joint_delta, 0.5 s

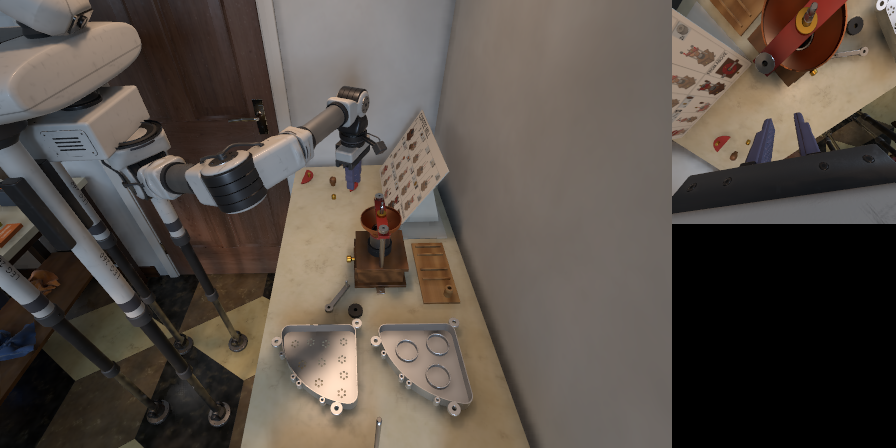R joints 41 106 -87 100 -74 91 88, 733 94 258, 0 0 -100, -47 -88 1, 28. Torso joints 668. Base. Camera 720 -667 786, -4 74 -67, 100 1 -5

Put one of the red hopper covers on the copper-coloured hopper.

R409455484543455484236500 B500500500
